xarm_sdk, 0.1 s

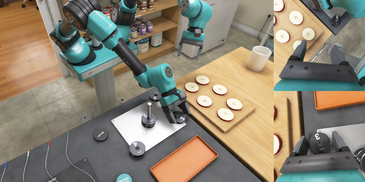R 804 -90 23, 69 -4 -72, -6 -100 0, 72. L 658 106 161, 25 -49 -84, -88 -47 0, 72. Camera 1078 -550 676, -54 45 -71, 64 77 0
right.set_servo_cartesian([803.8, -89.7, 22.6, 180.0, -44.0, -3.2])
right.set_gripper_position(648)
left.set_servo_cartesian([657.5, 106.0, 161.4, 179.8, -33.2, -62.0])
left.set_gripper_position(650)

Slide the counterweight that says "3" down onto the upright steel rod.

right.set_servo_cartesian([803.8, -89.7, 22.9, 180.0, -44.0, -3.2])
right.set_gripper_position(422)
